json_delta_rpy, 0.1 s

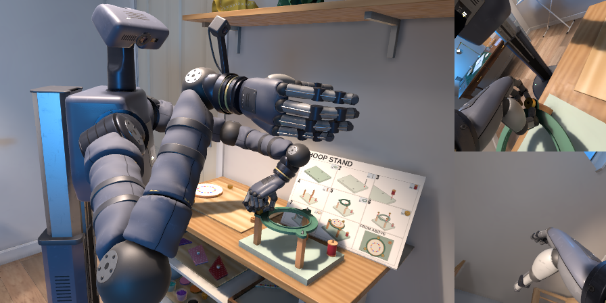R 427 -470 555, 99 -13 0, -13 -99 -7, 96, tips 15 -12 123, 21 106 124, 4 106 125, -13 107 122, -28 104 102. L 448 46 129, -1 0 -100, 99 11 -1, 10, tips 18 -29 106, 18 -64 108, 6 -45 63, -10 -43 56, -22 -41 51. Base. Camera 227 -932 600, 11 96 -26, 99 -10 4

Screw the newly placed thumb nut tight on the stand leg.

{"left": {"position": {"x": 0.2, "y": 0.5, "z": 0.1}, "rotation": {"roll": 0.2, "pitch": -0.1, "yaw": 6.4}, "grip": 0.13, "thumb": {"thumb_x": -0.2, "thumb_y": 1.5, "thumb_z": 1.0}, "index": {"index_x": -0.3, "index_y": -1.8, "index_z": 0.1}}}
